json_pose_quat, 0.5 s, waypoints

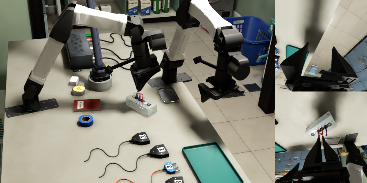R 220 82 96, 0 24 -97, -100 3 1, 8. L 398 293 112, 0 -2 -100, -6 100 -2, 75. Camera 1411 -442 889, -78 34 -53, 39 92 2
{"right": {"position": [0.220, 0.082, 0.096], "rotation": [0.084, -0.690, 0.714, 0.089], "gripper": 0.008}, "left": {"position": [0.398, 0.293, 0.112], "rotation": [0.001, -0.032, 0.999, -0.012], "gripper": 0.075}}

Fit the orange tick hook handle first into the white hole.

{"right": {"position": [0.220, 0.087, 0.089], "rotation": [0.086, -0.690, 0.713, 0.090], "gripper": 0.009}}
